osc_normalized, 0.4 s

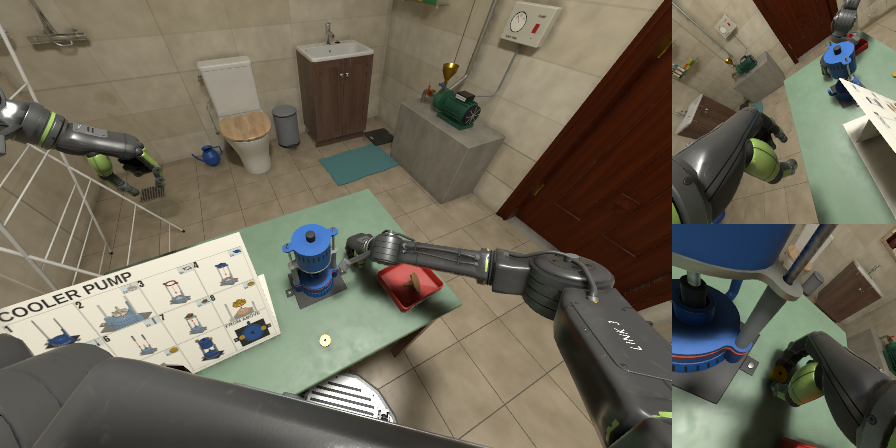R 486 31 17, 0 0 -100, 81 58 0, 20, tips 15 27 124, 24 64 126, 6 61 126, -10 41 63, -21 39 57. L 384 481 337, 0 0 -100, -72 70 -1, 17, tips 15 -24 124, 15 -70 125, 7 -43 74, -10 -41 67, -21 -39 60. Base. Head 11 50. Camera 98 18 658, 63 12 -77, 19 -98 0

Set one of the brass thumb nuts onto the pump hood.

[-0.034, -0.033, 0.315, 0.000, 0.000, 0.000, 0.89, 0.000, 0.007, -0.004, -0.001, -0.009, -0.004, 0.001, -0.006, -0.004, 0.000, 0.000, -0.017, -0.003, 0.002, -0.016, 0.000, 0.000, 0.000, 0.000, 0.000, 0.000, 0.64, 0.000, 0.000, 0.000, 0.000, 0.000, 0.000, 0.000, 0.000, 0.000, 0.000, 0.000, 0.000, 0.000, 0.000, 0.000, 0.000, 0.000, 0.000, 0.000, 0.000]
